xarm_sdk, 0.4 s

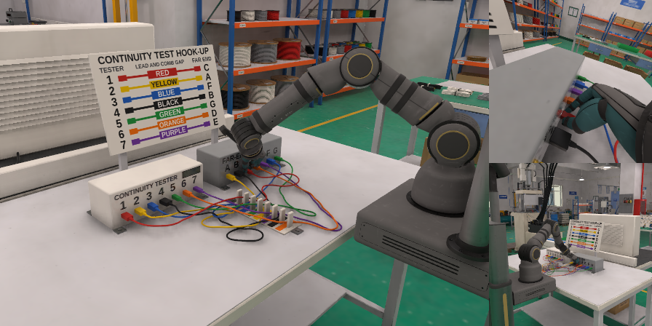R 573 120 36, 49 -3 -87, -7 -100 -1, 0, tips 9 32 103, 13 51 106, 6 38 53. Base. Camera -222 990 525, 63 -68 -37, -72 -69 3
arm.set_servo_cartesian([572.6, 119.7, 36.3, -179.5, -29.4, -4.3])
arm.set_gripper_position(0)
arm.move_thumb(8.7, 32.3, 103.3)
arm.move_index(12.9, 50.8, 106.0)
arm.move_middle(5.7, 38.0, 52.8)
base.move(0.0, 0.0, 0.0)

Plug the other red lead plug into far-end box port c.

arm.set_servo_cartesian([576.8, 122.3, 35.5, -179.3, -29.7, -4.0])
arm.move_thumb(15.8, 57.2, 91.7)
arm.move_index(19.2, 20.9, 90.6)
arm.move_middle(5.7, 37.8, 53.0)
